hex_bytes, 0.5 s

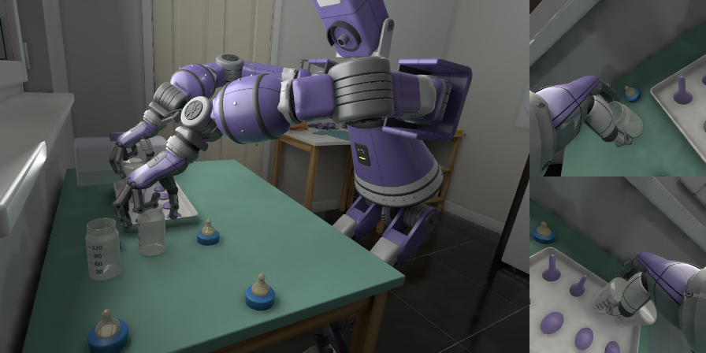R -333 271 812, 0 100 0, -88 0 -48, 45, tips 15 15 124, 24 75 125, 6 75 125, -10 43 56. L -208 283 575, 0 100 0, 88 0 47, 71, tips 15 -4 125, 24 -90 126, 7 -90 126, -10 -40 66. Base. Camera 1142, 2 30 95, 100 -7 0

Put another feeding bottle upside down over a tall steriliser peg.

7FD801841800800800B0C8037AF80C80382C80780783380D8008008007FD7FE80A8008008005148007BD800800835800800848800800800800800800800
